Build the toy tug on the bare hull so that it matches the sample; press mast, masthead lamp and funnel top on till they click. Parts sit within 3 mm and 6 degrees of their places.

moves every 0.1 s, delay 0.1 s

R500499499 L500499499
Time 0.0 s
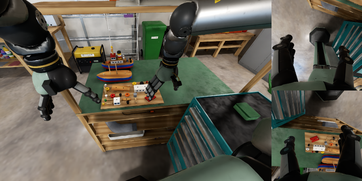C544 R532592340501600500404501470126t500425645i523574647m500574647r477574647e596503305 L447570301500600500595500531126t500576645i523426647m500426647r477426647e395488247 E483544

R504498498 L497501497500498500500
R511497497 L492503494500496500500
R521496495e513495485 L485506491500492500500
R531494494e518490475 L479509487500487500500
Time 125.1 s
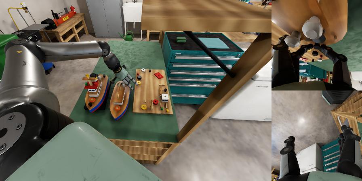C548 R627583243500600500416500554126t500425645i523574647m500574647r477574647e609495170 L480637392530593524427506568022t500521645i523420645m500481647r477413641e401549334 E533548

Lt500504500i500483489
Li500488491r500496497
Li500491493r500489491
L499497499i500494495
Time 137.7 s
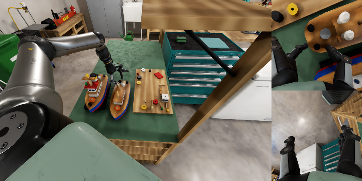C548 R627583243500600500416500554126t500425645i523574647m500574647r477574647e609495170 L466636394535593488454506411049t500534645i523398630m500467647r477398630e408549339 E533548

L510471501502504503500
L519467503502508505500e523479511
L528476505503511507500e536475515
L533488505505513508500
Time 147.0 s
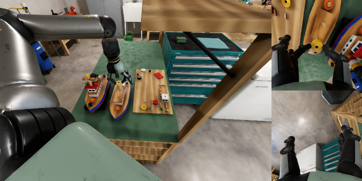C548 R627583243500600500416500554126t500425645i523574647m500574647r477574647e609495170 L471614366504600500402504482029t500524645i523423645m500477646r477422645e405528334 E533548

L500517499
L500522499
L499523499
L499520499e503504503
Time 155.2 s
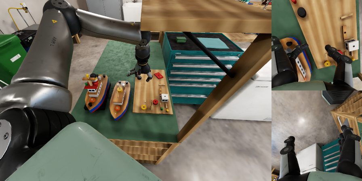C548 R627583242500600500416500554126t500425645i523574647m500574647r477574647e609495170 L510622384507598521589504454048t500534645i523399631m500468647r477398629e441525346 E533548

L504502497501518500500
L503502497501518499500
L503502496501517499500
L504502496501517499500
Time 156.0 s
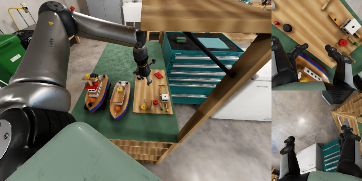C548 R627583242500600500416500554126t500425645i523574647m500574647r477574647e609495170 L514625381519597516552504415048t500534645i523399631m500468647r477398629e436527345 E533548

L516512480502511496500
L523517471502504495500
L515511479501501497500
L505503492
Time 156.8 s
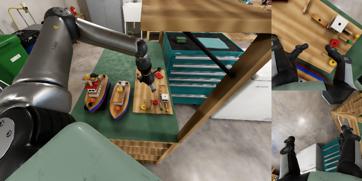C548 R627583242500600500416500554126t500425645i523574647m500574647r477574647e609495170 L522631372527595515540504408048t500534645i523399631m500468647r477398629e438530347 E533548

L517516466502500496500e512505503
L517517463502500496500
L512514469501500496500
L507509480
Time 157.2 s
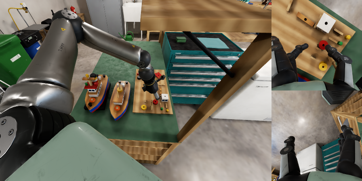C548 R627583243500600500416500554126t500425645i523574647m500574647r477574647e609495170 L529638358532593518540504408048t500534645i523399631m500468647r477398629e442533348 E533548

L503506488
hold
L499500498
hold
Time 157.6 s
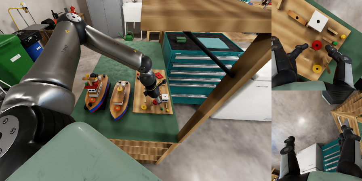C548 R627583243500600500416500554126t500425645i523574647m500574647r477574647e609495170 L531639355533593518540503408048t500534645i523399631m500468647r477398629e444534348 E533548

hold
L499502500500500499500t500498500m500502500
L499506500t500497500i500499499m500505499r500500501
L498509500t500499500i500498498m500502500r500499500
L498511500t500499500
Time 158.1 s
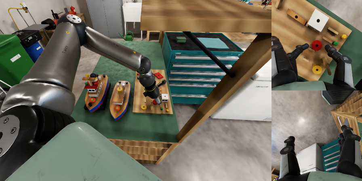C548 R627583243500600500416500554126t500425645i523574647m500574647r477574647e609495170 L530642355533593517540503408043t500532645i523399631m500471646r477397629e443536349 E533548

L499511500
L499510500
L499507499
L499503499
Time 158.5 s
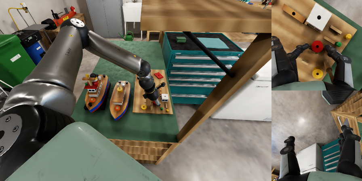C548 R627583243500600500416500554126t500425645i523574647m500574647r477574647e609495170 L530646355533593517540503408044t500532645i523399631m500470647r477399630e444538349 E533548

L499501499
hold
L499500500
hold
hold
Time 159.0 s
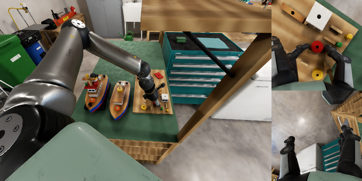C548 R627583243500600500416500554126t500425645i523574647m500574647r477574647e609495170 L530647355533593518540503408044t500532645i523399631m500470647r477399630e444539349 E533548

hold
Lt500496500i500498498m500504500
Lt500495500m500505500
Lt500495500m500505500
Lt500495500m500505500
Lt500495500m500505500
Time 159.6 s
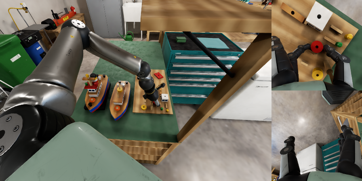C548 R627583243500600500416500554126t500425645i523574647m500574647r477574647e609495170 L530647355533593518540503408034t500527645i523400632m500475647r477399630e444539349 E533548

Lt500499500m500501500
Lt500496499i500498498m500507498r500500499
Lt500492497i500502501m500514495r500503502
Lt500489497i500505504m500517494r500506505
Li500506505r500506505
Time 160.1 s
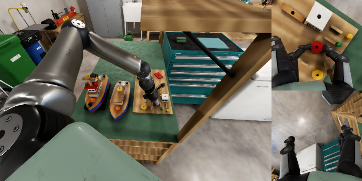C548 R627583243500600500416500554126t500425645i523574647m500574647r477574647e609495170 L530647355533593518540503408031t500526645i523403634m500477646r477403634e444539349 E533548

L498495500500499499500t500489497i500505503m500517495r500505503
L496487503500498500500i500503502r500504502
L488479510500495500500i500502502r500503502
L478473519500489500500i500506503r500507504
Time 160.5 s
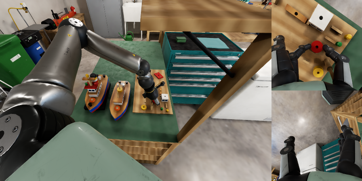C548 R627583242500600500416500554126t500425645i523574647m500574647r477574647e609495170 L528642357533593519544503410031t500525645i523409639m500477646r477410639e441537349 E533548

L469470524500485500500i500504502e470496494
L465470524500483500500i500501500r500505503
L462470522500482500500r500504502
L462471518500482500500
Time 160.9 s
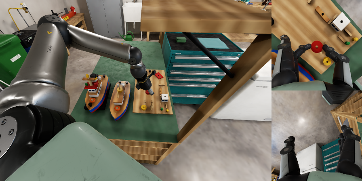C548 R627584242500600500416500554126t500425645i523574647m500574647r477574647e609495170 L516631366528593525562502421031t500525645i523417644m500477646r477416643e430535346 E533548

L461471513500481501500
L461472508500481501500r500503501
L460473504500482501500
L459475500500482501500
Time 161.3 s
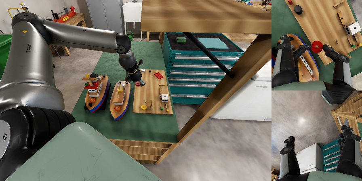C548 R627584243500600500416500554126t500425645i523574647m500574647r477574647e609495170 L498619372520593532581502442031t500525645i523417644m500477646r477420644e416532341 E533548

L458476495501482501500r500502501e476495485
L458478491500482501500e476495484
L460483488500483501500e478499485
L466490487500485501500
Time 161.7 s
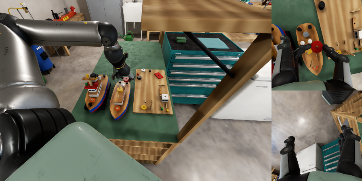C548 R627583243500600500416500554126t500425645i523574647m500574647r477574647e609495171 L478608369510592537595503469031t500525645i523417644m500477646r477422645e401531332 E533548

L476497490500490501500
L487503494500494500500
L494505497
hold
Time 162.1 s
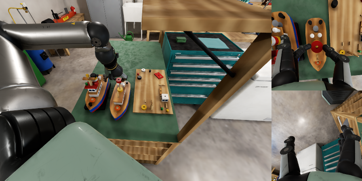C548 R627583243500600500416500554126t500425645i523574647m500574647r477574647e609495171 L472608366506592538598502479031t500525645i523417644m500477646r477422645e398534329 E533548

L499500498500500501500
L500499498
hold
L500500499
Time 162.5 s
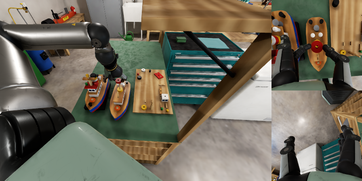C548 R627583243500600500416500554126t500425645i523574647m500574647r477574647e609495171 L471609366505592538598503479031t500525645i523417644m500477646r477422645e398534329 E533548

L500503499
L501505498499500500500
L501505498
L500504499
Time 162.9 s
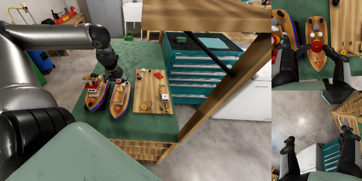C548 R627583243500600500416500554126t500425645i523574647m500574647r477574647e609495171 L472611365505593537598503479031t500525645i523417644m500477646r477422645e398534330 E533548

L500504499
L500505499
L499505499
L499504499
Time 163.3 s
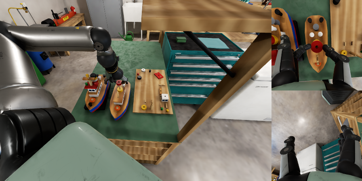C548 R627583243500600500416500554126t500425645i523574647m500574647r477574647e609495171 L472613365505593537598503479031t500525645i523417644m500477646r477422645e398535330 E533548

hold
hold
hold
L500506499
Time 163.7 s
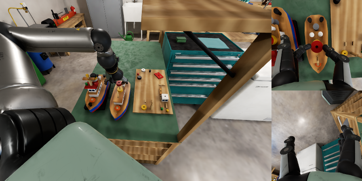C548 R627583243500600500416500554126t500425645i523574647m500574647r477574647e609495171 L472614365505593537598503479031t500525645i523417644m500477646r477422645e398535330 E533548

L500513499
L500520499
L499522499
L499518499e504503503
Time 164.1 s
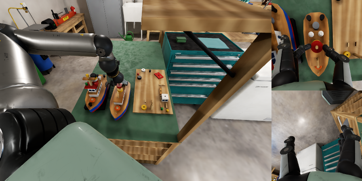C548 R627583243500600500416500554126t500425645i523574647m500574647r477574647e609495171 L472621365505593537598503479031t500525645i523417644m500477647r477422645e399537331 E533548

L500511498e503499502
L500504499
hold
hold
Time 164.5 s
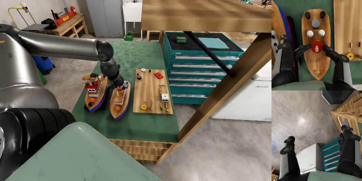C548 R627583243500600500416500554126t500425645i523574647m500574647r477574647e609495171 L472625365505593537598503479031t500525645i523417644m500477647r477422645e399538332 E533548

hold
Lt500495499i500497498m500508498
Lt500499500i500499500m500501500
Lt500501500m500499500
hold
Lt500501500m500500499
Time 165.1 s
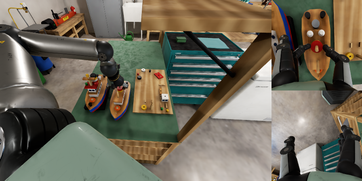C548 R627583243500600500416500554126t500425645i523574647m500574647r477574647e609495171 L472625366505593537598503479034t500526645i523417644m500475647r477422645e399538332 E533548

Lt500501500m500499500r500498499
Lt500505500i500496497m500495500r500494497
Lt500510500i500489493m500491500r500486492
Lt500511500i500486490m500489500r500486492
Li500487490r500487491
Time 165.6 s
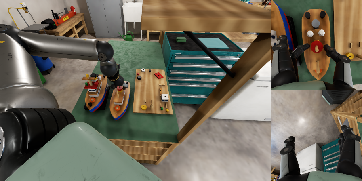C548 R627583243500600500416500554126t500425645i523574647m500574647r477574647e609495171 L472625365505593537598503479046t500532645i523410639m500469647r477414641e399538332 E533548

Li500491493r500489492
Li500494495r500491493
L500494499t500501500
L500486499r500496497
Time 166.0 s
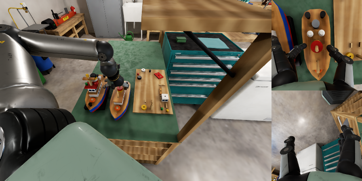C548 R627583243500600500416500554126t500425645i523574647m500574647r477574647e609495171 L472625365505593537598503479057t500538645i523398630m500463647r477401632e399537332 E533548

L502473499
L506461498498499501500i500499499
L518461498495498501500
L534471498490496501500e541460514
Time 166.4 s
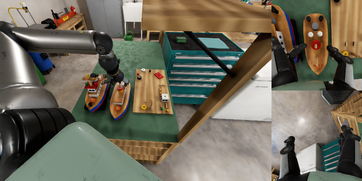C548 R627583243500600500416500554126t500425645i523574647m500574647r477574647e609495171 L473614365505593536598503479058t500538645i523398630m500463647r477397629e400534331 E533548

L544489499487494502500e555460518
L548506499486494502500e561475520
L547521498487495501500e556493520
L543529498488495499500e550504517
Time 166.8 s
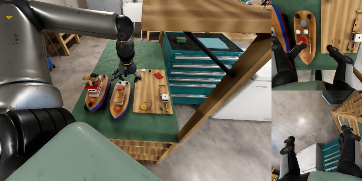C548 R627584243500600500416500554126t500425645i523574647m500574647r477574647e609495171 L493610365500599517599503488058t500538645i523399630m500463647r477398629e427520341 E533548

L536530498489495499500e543512515
L527526498492497499500e533517512
L519521498494498499500e521517509
L509514499
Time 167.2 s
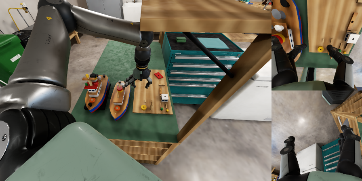C548 R627583242500600500416500554126t500425645i523574647m500574647r477574647e609495170 L507623364499600502600501494058t500538645i523399631m500463647r477398629e442525346 E533548

L504507499499499499500
hold
hold
hold
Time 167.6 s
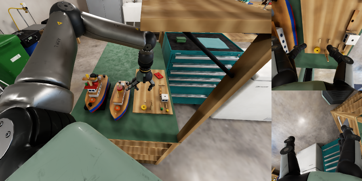C548 R627583242500600500416500554126t500425645i523574647m500574647r477574647e609495170 L510626364500600500600500495058t500538645i523399631m500463647r477398629e444527346 E533548

L500499500
L501499501 B498501500
L503499501 B496503500
L504499501 B495504500
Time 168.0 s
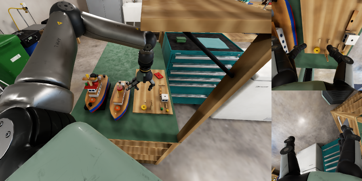C548 R627584242500600500416500554126t500425645i523574647m500574647r477574647e609495170 L510625364500600500600500495058t500538645i523399631m500463647r477398629e444527346 E533548

L506499502 B494505500
L508500503 B492506500
L510500504 B490507500
L511500504 B489507500
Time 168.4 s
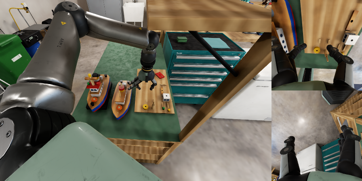C548 R627583242500600500416500554126t500425645i523574647m500574647r477574647e608495170 L514626366500600500600500495058t500538645i523399631m500463647r477398629e448527346 E533548

L513499504 B488508500
L513499504 B488509500
L513499504 B488509500
L513500505 B488509500
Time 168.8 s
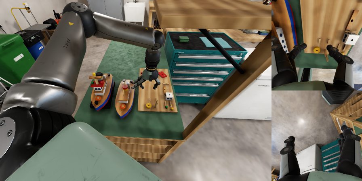C548 R627583242500600500416500554126t500425645i523574647m500574647r477574647e609495170 L519625368500600500600500495058t500538645i523399631m500463647r477398629e453527347 E533548

L513500505 B488509500
L513499504 B488509500
L512499504 B488508500
L511499504 B489507500
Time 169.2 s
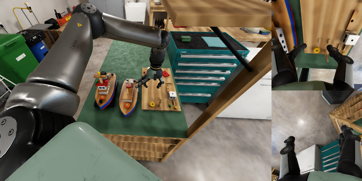C548 R627583242500600500416500554126t500425645i523574647m500574647r477574647e609495170 L525626370500600500600500495058t500538645i523399631m500463647r477398629e460528347 E533548

L511499503 B490507500
L508499502 B492506500
L506500502 B494505500
L505500502 B495504500
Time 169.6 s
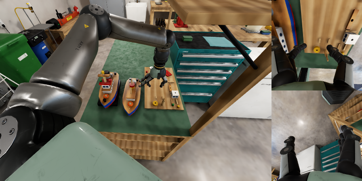C548 R627583243500600500416500554126t500425645i523574647m500574647r477574647e609495170 L530625372500600500600500495058t500538645i523399631m500463647r477398629e466529346 E533548

L503499502 B497503500
L501499500
hold
hold
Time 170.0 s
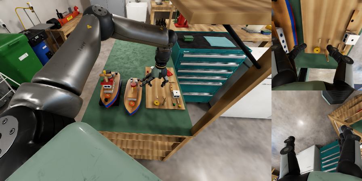C548 R627583243500600500416500554126t500425645i523574647m500574647r477574647e609495170 L532625373500600500600500495058t500538645i523399631m500463647r477398629e468529346 E533548

hold
hold
hold
Lt500501500m500499500
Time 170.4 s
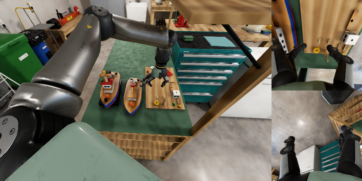C548 R627583242500600500416500554126t500425645i523574647m500574647r477574647e609495170 L532626373500600500600500495058t500538645i523399631m500463647r477398629e467529346 E533548

Lt500508502i500504503m500493502r500505504
Lt500521503i500511508m500481502r500515510
Lt500530502i500520513m500470501r500523515
Lt500528499i500516509m500471498r500523513
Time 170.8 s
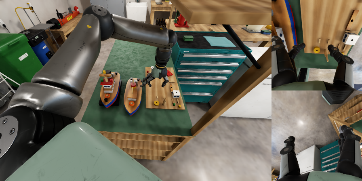C548 R627583242500600500416500554126t500425645i523574647m500574647r477574647e609495170 L532626373500600500600500495081t500550648i523408638m500451649r477407636e467529346 E533548

Li500509504
Lt500511497i500501500m500491498
Li500497498
hold
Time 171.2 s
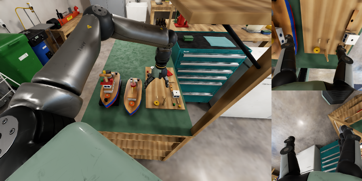C548 R627583242500600500416500554126t500425645i523574647m500574647r477574647e609495170 L532626373500600500600500495126t500571647i523426648m500427647r477425646e467529346 E533548

L500501499t500500499i500502498m500502500r500503500
L505505499t500495499i500506498m500506500r500506500
L513509498t500492500i500510498m500509500r500509500
L525510497t500490500i500508498m500510500r500510500
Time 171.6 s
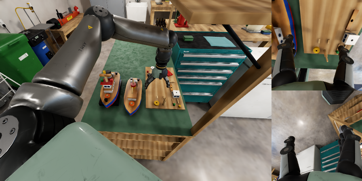C548 R627583242500600500416500554126t500425645i523574647m500574647r477574647e609495170 L534627372500600500600500495123t500571645i523432648m500430647r477430647e471530346 E533548

L536510496t500490500i500508499m500511500r500510500
L541508495t500492500i500509500m500511500r500511500
L543508494t500494500i500510500m500511500r500511500
L543507495500501499500t500494499i500511500m500511500r500511500
